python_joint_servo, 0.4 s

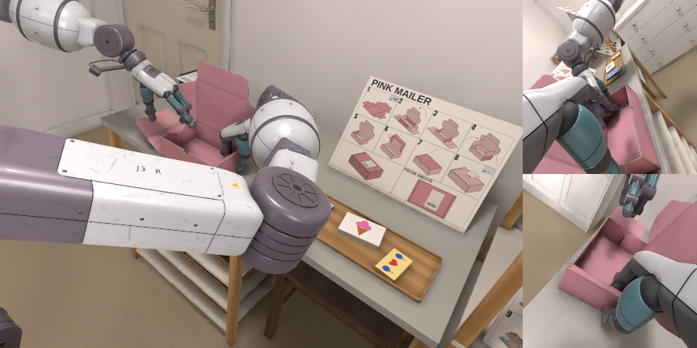R joints 94 38 -76 82 99 -63 -56, 772 -101 27, 2 -4 -100, 0 100 -4, 4, tips 21 46 152, 30 69 154, 7 70 151. L joints 111 55 -97 111 94 -31 -30, 691 87 130, 22 -15 -97, -22 96 -20, 106, tips 22 16 151, 30 -137 150, 6 -84 154. Torso joints 418. Base. Camera 135 -665 641, 64 47 -60, 64 -76 9
right.servo_j([1.636, 0.662, -1.318, 1.428, 1.722, -1.102, -0.979])
right.gripper.move(0.004)
right.move_thumb(0.021, 0.046, 0.152)
right.move_index(0.030, 0.069, 0.154)
right.move_middle(0.007, 0.070, 0.151)
left.servo_j([1.937, 0.957, -1.692, 1.944, 1.634, -0.542, -0.522])
left.gripper.move(0.106)
left.move_thumb(0.022, 0.016, 0.151)
left.move_index(0.030, -0.137, 0.150)
left.move_middle(0.006, -0.084, 0.154)
torso.move(0.418)
base.move(0.000, 0.000, 0.000)

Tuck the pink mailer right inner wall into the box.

right.servo_j([1.633, 0.662, -1.318, 1.428, 1.721, -1.099, -0.980])
right.gripper.move(0.000)
right.move_thumb(0.023, 0.067, 0.144)
right.move_index(0.029, 0.057, 0.148)
right.move_middle(0.006, 0.058, 0.144)
left.servo_j([1.995, 0.762, -1.744, 1.916, 1.413, -0.637, -0.392])
left.gripper.move(0.082)
left.move_thumb(0.022, -0.001, 0.153)
left.move_index(0.030, -0.120, 0.154)
